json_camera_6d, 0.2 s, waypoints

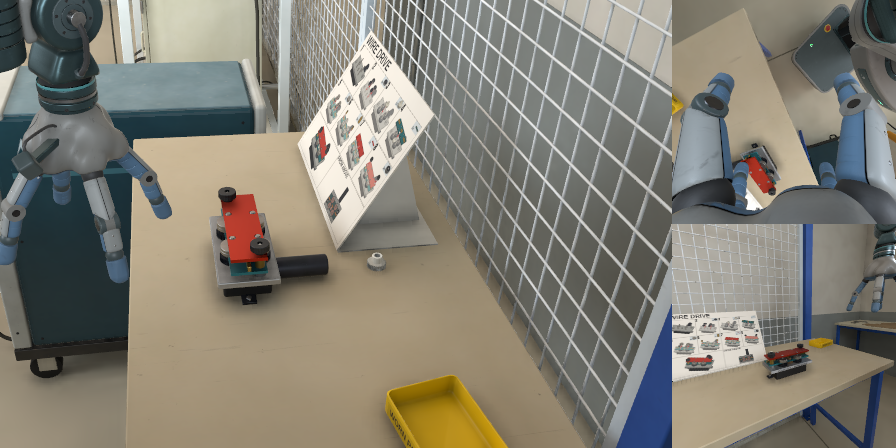R -292 5 876, -6 84 54, -58 -47 67, 160, tips 0 -93 158, 93 0 158, 0 93 158, -93 0 158. Base. Camera 773, 6 -84 -54
{"arm": {"position": [-0.292, 0.005, 0.876], "rotation": [-0.814, 0.276, -0.511, -0.577, -0.472, 0.666], "gripper": 0.160, "thumb": [0.000, -0.093, 0.158], "index": [0.093, 0.000, 0.158], "middle": [0.000, 0.093, 0.158], "ring": [-0.093, 0.000, 0.158]}, "base": [0.000, 0.000, 0.000]}

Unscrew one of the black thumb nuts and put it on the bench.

{"arm": {"position": [-0.292, 0.005, 0.875], "rotation": [-0.815, 0.277, -0.510, -0.577, -0.473, 0.666], "gripper": 0.160, "thumb": [0.000, -0.093, 0.158], "index": [0.093, 0.000, 0.158], "middle": [0.000, 0.093, 0.158], "ring": [-0.093, 0.000, 0.158]}, "base": [0.005, 0.000, 0.037]}
